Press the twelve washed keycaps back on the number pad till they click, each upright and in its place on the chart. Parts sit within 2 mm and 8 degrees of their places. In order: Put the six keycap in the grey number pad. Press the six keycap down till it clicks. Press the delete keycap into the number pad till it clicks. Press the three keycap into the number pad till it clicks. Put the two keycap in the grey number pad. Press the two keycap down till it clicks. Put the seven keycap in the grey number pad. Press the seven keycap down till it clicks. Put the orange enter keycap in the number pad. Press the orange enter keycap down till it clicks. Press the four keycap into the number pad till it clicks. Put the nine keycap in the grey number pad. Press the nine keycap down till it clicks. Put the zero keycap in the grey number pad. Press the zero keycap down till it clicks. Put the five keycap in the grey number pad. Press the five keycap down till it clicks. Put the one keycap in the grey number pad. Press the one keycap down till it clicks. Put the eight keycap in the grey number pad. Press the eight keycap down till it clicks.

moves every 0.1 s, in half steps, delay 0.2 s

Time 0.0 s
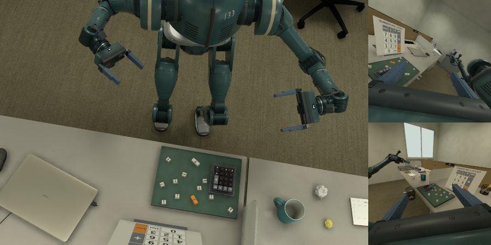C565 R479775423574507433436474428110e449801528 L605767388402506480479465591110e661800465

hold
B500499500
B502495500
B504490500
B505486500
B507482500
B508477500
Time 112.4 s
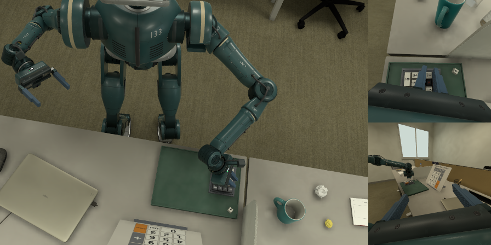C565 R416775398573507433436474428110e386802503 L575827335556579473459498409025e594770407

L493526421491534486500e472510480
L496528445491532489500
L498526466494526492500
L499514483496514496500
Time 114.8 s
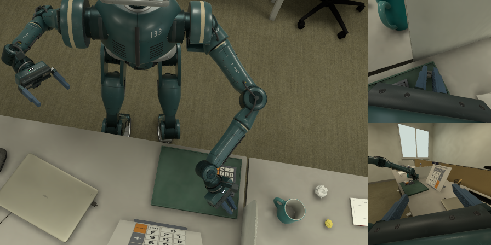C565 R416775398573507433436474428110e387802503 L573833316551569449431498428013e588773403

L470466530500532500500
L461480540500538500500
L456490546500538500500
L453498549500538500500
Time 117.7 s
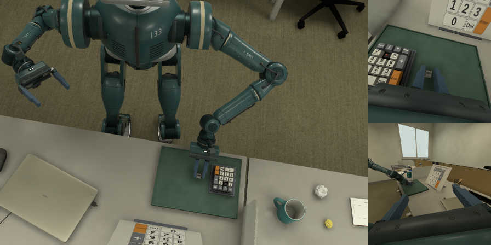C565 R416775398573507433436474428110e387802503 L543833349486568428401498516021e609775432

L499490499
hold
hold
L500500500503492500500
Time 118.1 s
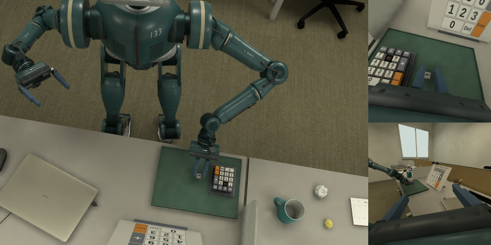C565 R416775398573507433436474428110e387802503 L542831349486568428401498516021e609774432

L501500501506482500505
L500500500506474500500
L501500499508466500500
L503500500510462501500
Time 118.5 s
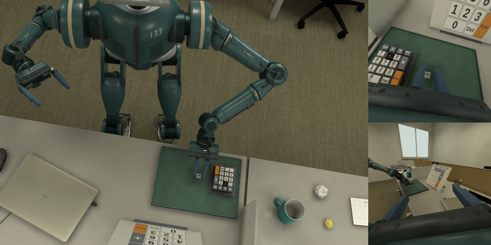C565 R416775398573507433436474428110e387802503 L543831349493570429400498507026e607776429

L503500500510462501500
L503502500510464501500
L503500500509464502500
L503500500509462502500e470510465
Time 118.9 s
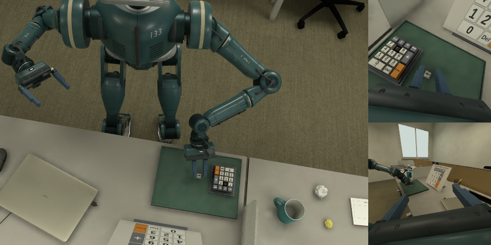C565 R416775398573507432436474428110e387802503 L543831349511575435402497479026e601781422

L501500501509462502500
L501500501509462502500
L503502500509464505500
L503502500507464507500
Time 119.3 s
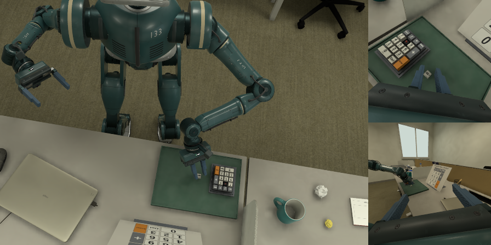C565 R416775398573507432436474428110e387802503 L544831349527580446412497452026e595783415

L501500501506462505500e475500474
L501500501506462505500e479484470
L503500500507464507500e483474468
L503500503506464508500e486472471
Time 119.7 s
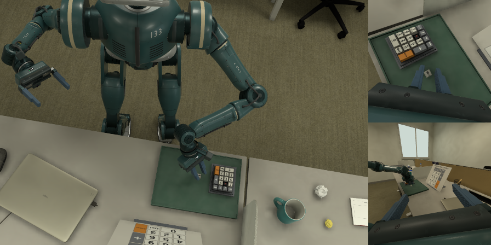C565 R416775398573507433436474428110e387802503 L545831349537584460429497429026e589783409

L503500503505462507500
L501500501505462507500e484496485
L501502501505464510500e488490486
L501502501502464510500e492486488
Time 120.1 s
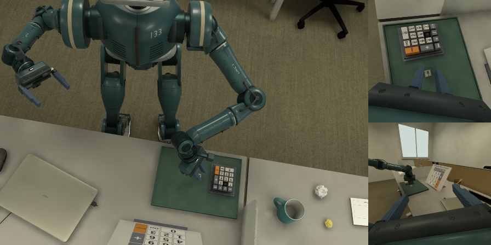C565 R416775398573507432436474428110e386802503 L545832349541588475452498412026e586780404

L500504503502464510500
L500506503502470507500
L501506501502480504500
L501504501500490503500
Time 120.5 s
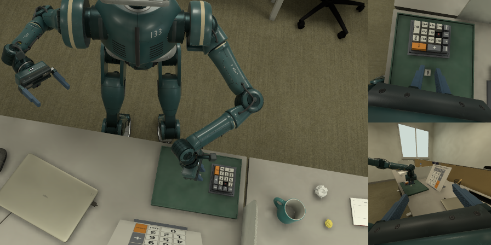C565 R416775398573507432436474428110e386802503 L546833350539591489478497403026e584779402

hold
hold
L500500500500500500500
hold
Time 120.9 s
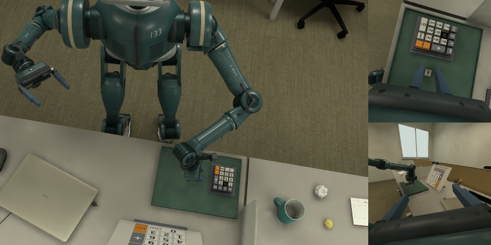C565 R416775398573507433436474428110e386802503 L546833350538592492484497401026e584779403

L500506500
L497514500
L497514500
L500508500
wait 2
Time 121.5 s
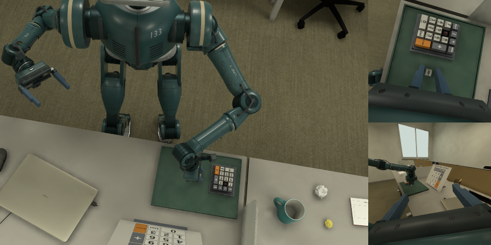C565 R416775398573507433436474428110e386802503 L545836350538592492484498401026e583780403

L500500500501500499483
hold
hold
hold
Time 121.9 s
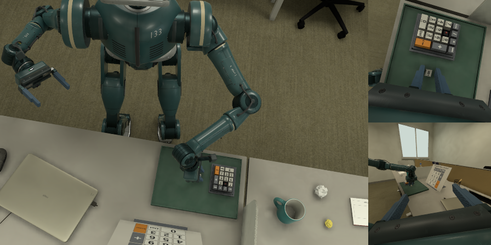C565 R416775398573507433436474428110e386802503 L545836350539592492484498401017e583780402

hold
hold
L501476499500514500500
L504454496501528501500
L508452494501534501500
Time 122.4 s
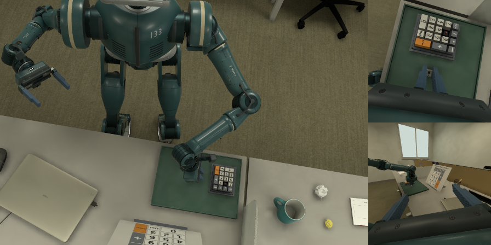C565 R416775398573507433436474428110e386802503 L545835350539592492483498401013e584779403

L515466492500536500500
L521480489500538500500
L524490489500538500500
L524496489500538500500
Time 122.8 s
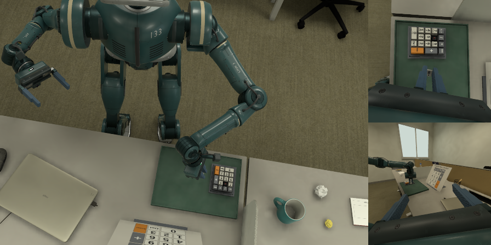C565 R416775398573507433436474428110e386802503 L548826348535592481458498409013e590774405

L524498489500538500500
L525498487500538500500
L525500487499538501500
L525500490499538501500
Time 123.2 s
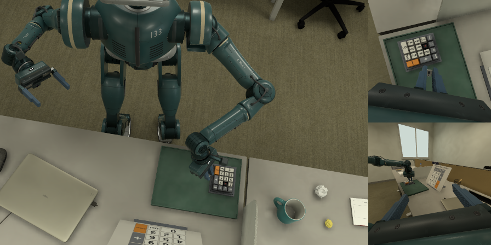C565 R416775398573507433436474428110e386802503 L553825346529592472433498426013e596772411

L524500492500540500500
L522500490500540500500
L524502489500538500500
L524500489500538500500
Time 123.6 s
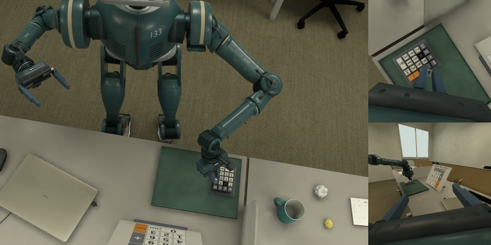C565 R416775398573507433436474428110e386802503 L558825343519591464414498449013e602769417

L522500490500538500500e520482523
L522500490499538501500
L524502492499538501500
L521506492500538500500
